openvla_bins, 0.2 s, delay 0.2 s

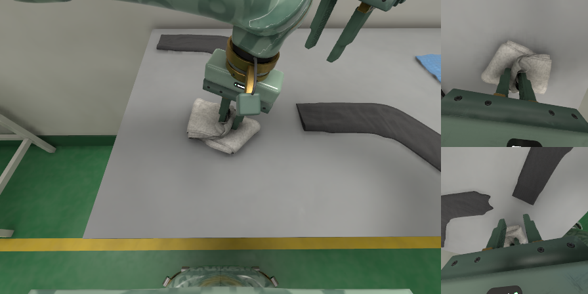R 171 -167 297, -3 50 86, 60 70 -39, 35. L 18 -54 360, -16 49 86, -93 -36 3, 18. Base. Head 0 60. Camera 472, 0 -50 -87

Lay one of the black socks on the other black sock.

128 128 128 128 128 128 82 130 129 128 128 140 121 56 128 128 128 128 128
